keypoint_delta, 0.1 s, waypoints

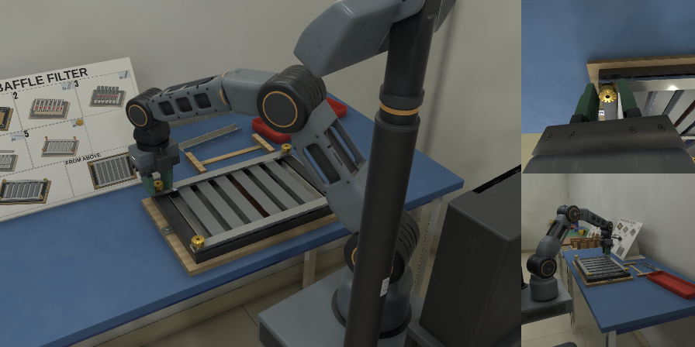R -224 716 1023, 0 100 -1, 80 0 60, 33. Base. Camera 766, 1 56 83, 100 -1 0

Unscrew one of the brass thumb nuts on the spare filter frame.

R499500499492500547510499456 B500500500
